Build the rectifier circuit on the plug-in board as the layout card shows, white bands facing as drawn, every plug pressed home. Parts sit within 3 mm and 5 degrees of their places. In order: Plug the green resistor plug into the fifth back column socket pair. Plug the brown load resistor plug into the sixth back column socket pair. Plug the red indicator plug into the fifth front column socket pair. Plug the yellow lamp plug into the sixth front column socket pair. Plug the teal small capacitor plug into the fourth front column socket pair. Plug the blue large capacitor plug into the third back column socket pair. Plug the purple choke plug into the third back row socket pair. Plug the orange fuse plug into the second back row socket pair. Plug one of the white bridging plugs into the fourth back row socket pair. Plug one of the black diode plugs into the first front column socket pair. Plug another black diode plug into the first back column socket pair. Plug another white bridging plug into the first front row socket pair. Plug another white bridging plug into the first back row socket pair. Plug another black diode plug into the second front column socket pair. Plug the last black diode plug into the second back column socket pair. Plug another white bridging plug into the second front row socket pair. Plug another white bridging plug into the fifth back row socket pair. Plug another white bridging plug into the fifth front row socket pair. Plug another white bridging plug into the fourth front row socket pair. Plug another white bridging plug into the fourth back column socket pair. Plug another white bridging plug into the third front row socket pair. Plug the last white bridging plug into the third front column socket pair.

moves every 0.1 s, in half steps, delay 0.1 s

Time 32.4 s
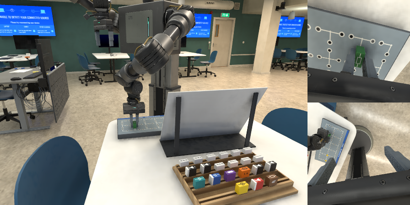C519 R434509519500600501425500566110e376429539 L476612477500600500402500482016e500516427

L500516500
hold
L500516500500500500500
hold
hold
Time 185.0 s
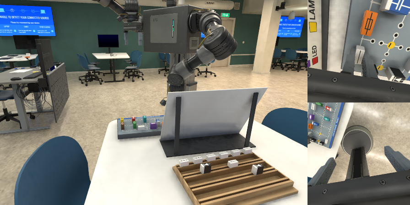C519 R471509550500600501425500566110e413429570 L532612479500600500481500598016e567505443

L500518500
L500520500
L500518500
L500508500
L500498500
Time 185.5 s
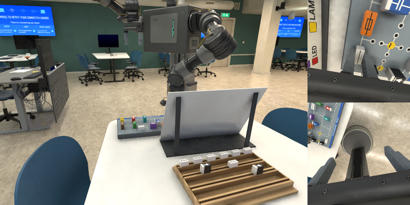C519 R471509550500600500425500566110e413429569 L532612479500600500482500598016e567505444

L500496500
hold
hold
hold
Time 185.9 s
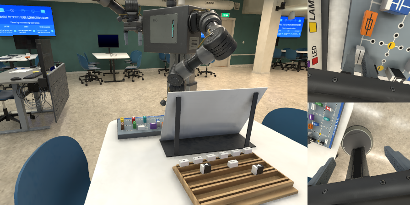C519 R471509550500600501425500566110e413429570 L532612479500600500482500598016e567505443

hold
L500496500500500500520
hold
hold
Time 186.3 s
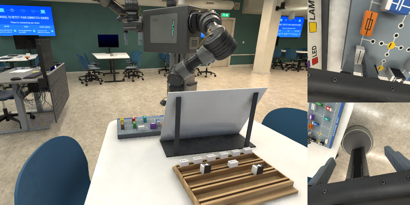C519 R470509550500600501425500566110e413429570 L532612479500600500482500598024e567505443

hold
L500486500
L500458500
L503426494
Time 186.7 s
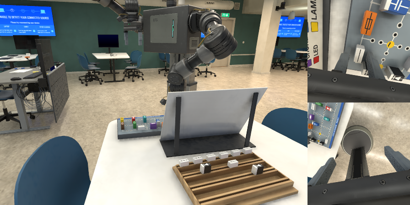C519 R471509550500600501425500566110e413429570 L532610479500600500482500598036e567504443

L507400484497500500500
L512388473e522410483
L515384464496500499500e531402483
L519388457496500499500e542404488
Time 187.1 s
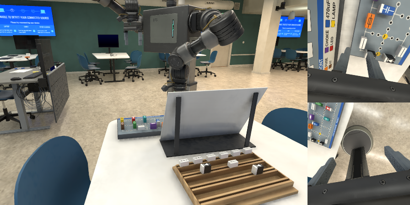C519 R470509550500600501425500566110e413429569 L534587475499600498482502598036e572486439

L520392450497500500500e558412495
L522394443497498500500e567414503
L524396437497498500500e574422510
L524402435e578430514
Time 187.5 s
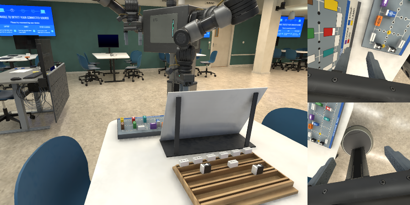C519 R471509550500600501425500566110e413429570 L539566464499600496481504598036e585469439

L524404429499500499500
L524410423
L526414419
L525422410501498499500e551456522
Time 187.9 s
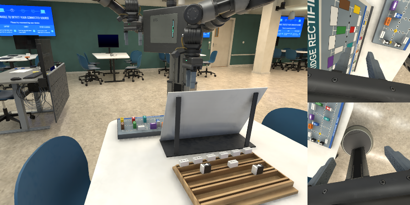C519 R471509550500600501425500566110e413429570 L543549451499600495481505598036e597460442

L525432405503498500500e536456521
L528446396504496499500
L528466393504496499500
L527490389506496497500
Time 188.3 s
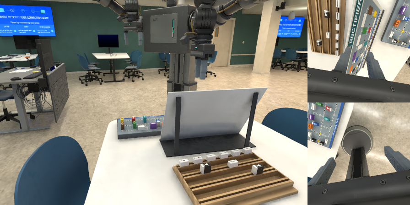C519 R471509550500600500425500566110e413429570 L549536429499600498479502598036e606453446

L525518388506498497500
L522546394504498499500
L521568403501496499500
L521586415
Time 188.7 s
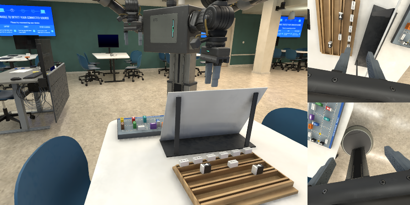C519 R471509550500600500425500566110e413429570 L553541410500600502477498597036e601455444

L519596423499498499500
L517598430497498500500
L519596432e454578484
L519576437494498500500
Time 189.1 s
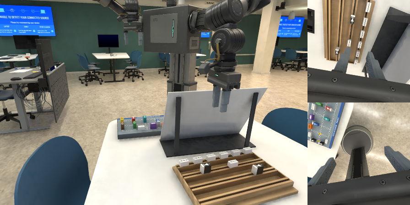C519 R471509550500600500425500566110e413429570 L557559395500600503475498597036e591464441

L519552443
L511522457
hold
L499502496
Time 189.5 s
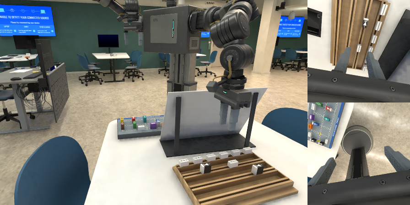C519 R471509550500600501425500566110e413429570 L560568385500600501475499597036e582475439

hold
hold
B501500500
B509500499
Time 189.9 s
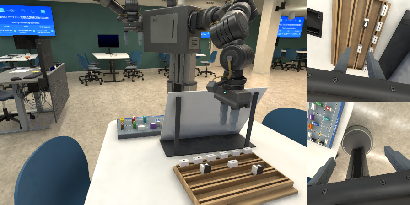C519 R471509550500600501425500566110e413429570 L560568385500600500475500597036e581475439

L500500500 B523500497
B534500495
B534500494
B522500495
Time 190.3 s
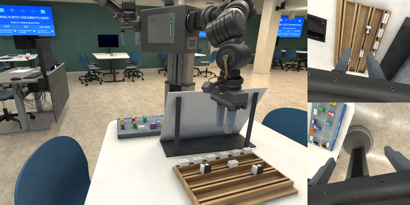C519 R465509543500600500425500566110e408429564 L553567378500600500475500597036e575475433

hold
hold
hold
hold
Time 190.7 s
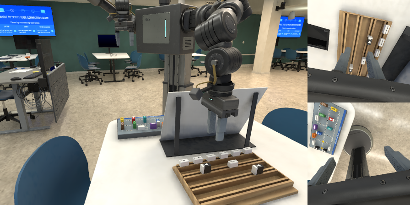C519 R460510540501600501426500567110e404428561 L547568373501600501476499597036e571475428

hold
hold
hold
hold
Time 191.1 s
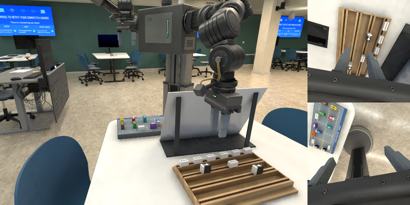C519 R461509540500600501426500567110e404429561 L548568374500600500476500597036e570475428

hold
hold
L499524513499498501500
L492556517e520538503
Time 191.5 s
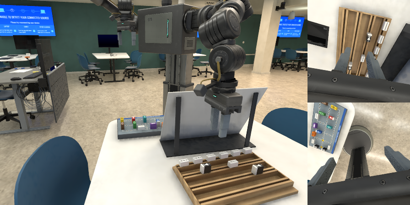C519 R462509541500600500426500567110e404429561 L549567375500600500476500597036e570475428

L493588527500496500500e521552504
L495600534
L498602540
L496598541499498501500
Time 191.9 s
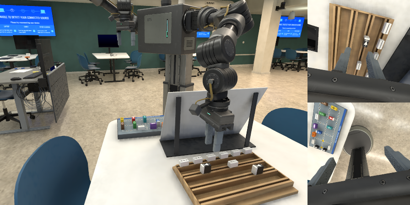C519 R461509540500600501426500567110e404429561 L548585381500600500474500597036e573484429

L495580531
L496562521
L499534510500500500500
L500512503
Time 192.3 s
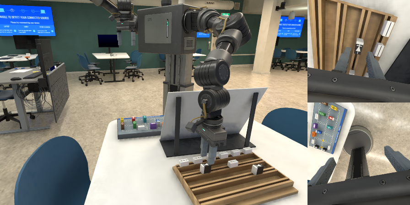C519 R461509540500600501426500567110e404429561 L547601386500600500473500596036e573495430

hold
hold
hold
hold
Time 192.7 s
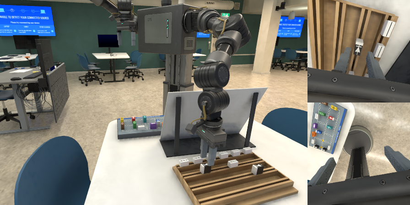C519 R461509541500600501426500567110e404429561 L547601386500600500473500596036e573495430

hold
L499500499
hold
hold
hold
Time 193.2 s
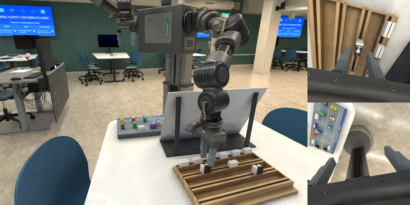C519 R461509541500600501426500567110e404429561 L547601386500600500473500596036e573495430

L499520499
L497540497500498500500
L496550499
L497542497
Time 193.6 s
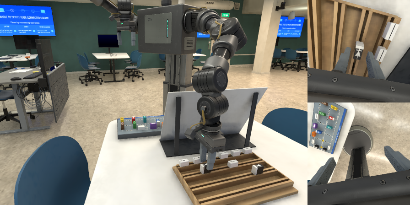C519 R461509541500600501426500567110e404429561 L547606386500600500472500596036e570498431

L500526500
hold
hold
L500498500500500500464
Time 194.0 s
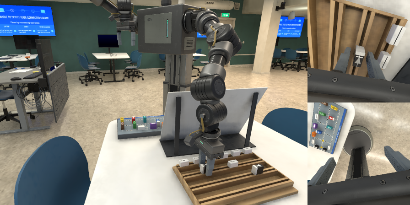C519 R461509541500600501426500567110e404429561 L546610386500600500472500596036e567503432

L500500500
hold
hold
hold
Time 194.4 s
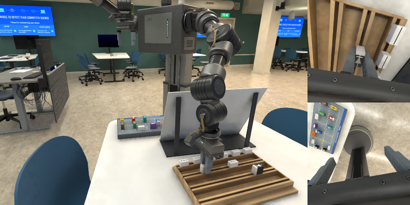C519 R461509541500600501426500567110e404429561 L546610386500600500472500596016e567503432

hold
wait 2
L499474499500498500500
L493446499500494500500
L470420493501482501500
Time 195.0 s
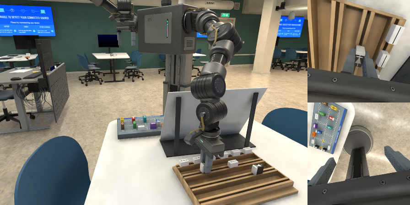C519 R461509540500600501426500567110e404429561 L546607385500600500471500596016e567502432

L448414491501472501500
L425412491503470500500
L417416497503472500500
L412422504501474499500
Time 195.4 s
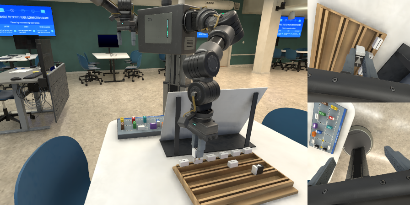C519 R461509541500600501426500567110e404429561 L535591384499600501455499589016e566492430

L411426511499476499500
L410430521499478499500
L410432530500478497500
L412438540500478497500e448462502
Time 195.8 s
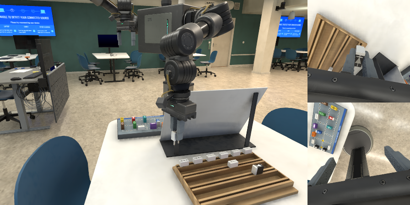C519 R461509541500600501426500567110e404429561 L518576387500600500441500581016e557485429

L410442550500478497500e449458504
L420450562500478497500e462454508
L425456575500478497500e463450506
L436468589500478497500e470458510
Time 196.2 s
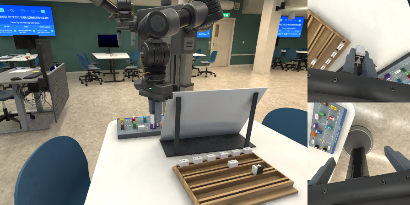C519 R461509540500600501426500567110e404429561 L501565397502600500429501571016e547476430

Re499500499 L445476597501476496500e472464509
L459492608501476496500e479472507
L468494611500476497500e483472506
L485512616500476497500e492494503
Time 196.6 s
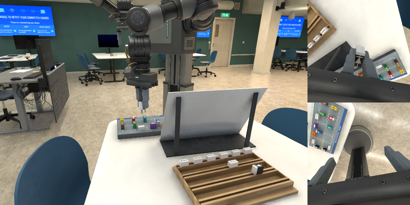C519 R461509540500600501426500567110e404429561 L491561417504600500419504558016e542469432

L496516616501474499500
L507524613503474500500
L515530612503476500500
L522536610501476501500
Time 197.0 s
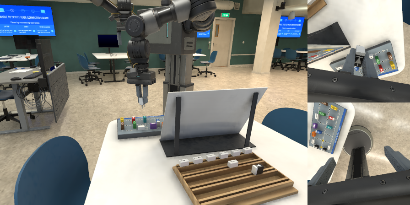C519 R461509541500600501426500567110e404429561 L490565440505600500410504544016e541469432

L527538607500476500500
L533540604500476500500e489534503
L537542600501476501500
L541546601501476501500
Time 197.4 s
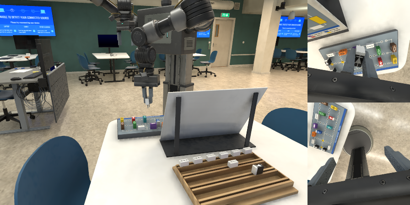C519 R461509541500600501426500567110e404429561 L496573461505600501404504529016e540477432

L544548595500476503500
L548550594499474501500
L550550590499474501500
L552554590499474501500e464566523
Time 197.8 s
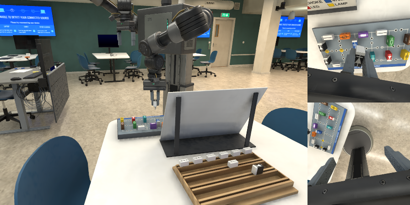C519 R461509540500600501426500567110e404429561 L505582480503600501401503511016e536487434

L552554584500474503500e465568530
L552552578500472503500
L546546567500472503500e467560534
L536538549499476501500e461538532
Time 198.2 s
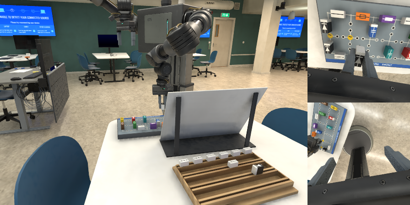C519 R461509541500600501426500567110e404429561 L516594497501600501400501491016e528504441

L523526531499480501500e469520523
L512514514e489512511
L504504504500496500500
hold
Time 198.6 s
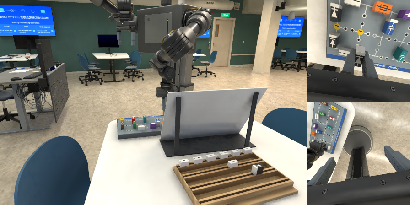C519 R461509541500600500426500567110e404429561 L519598502500600500402500482016e524507444

hold
L500500500
L500510500
L503528500
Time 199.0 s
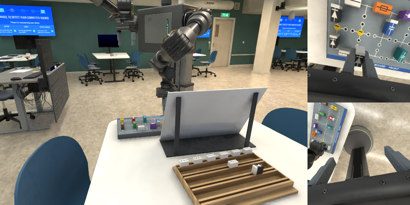C519 R461509541500600501426500567110e404429561 L519598501500600500402500482016e524507444

L506544500
L506554500
L503552500
L500544500
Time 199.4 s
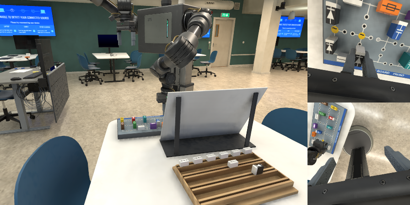C519 R461509541500600501426500567110e404429561 L520607501500600500402500482016e529513444

L500532500
L500524500
L500516500
L500520500
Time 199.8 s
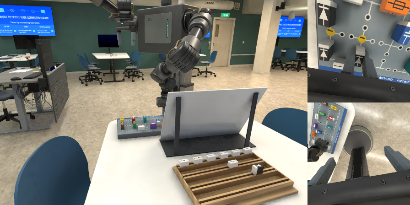C519 R461509541500600500426500567110e404429561 L520612501500600500402500482016e532518445

L500522500
hold
L500516500
L500506500
L500500500
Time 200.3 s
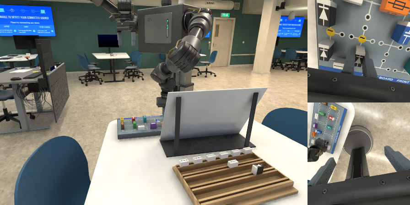C519 R461509541500600500426500567110e404429561 L520612501500600500402500482016e533518445

hold
hold
hold
hold
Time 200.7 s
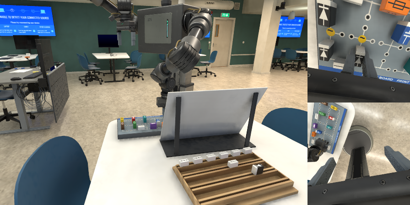C519 R461509541500600501426500567110e404429561 L520612501500600500402500482016e532518445

L500498500
L500496500
L500494500
hold
hold
L500494500500500500520
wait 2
